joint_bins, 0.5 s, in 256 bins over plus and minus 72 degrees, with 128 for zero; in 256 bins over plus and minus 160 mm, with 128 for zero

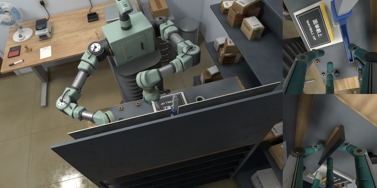R joints 73 52 -70 100 -126 99 26, 532 -261 944, 14 24 -96, -97 22 -9, 43, tips 0 -30 146, 26 15 146, -26 15 147. L joints 100 4 -87 90 -125 125 43, 451 -39 1053, 0 12 -99, 100 0 0, 57, tips 0 60 147, 22 -12 147, -22 -12 147. Torso joints 377. Base. Camera 1103 -262 2137, -56 13 -82, 40 91 -12

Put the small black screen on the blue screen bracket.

128 128 128 128 128 128 128 78 128 128 128 128 128 128 128 128 128 113 160 135 153 115 130 164 102 128 128 128 128 128 128 128 128 128 126 128 128 128
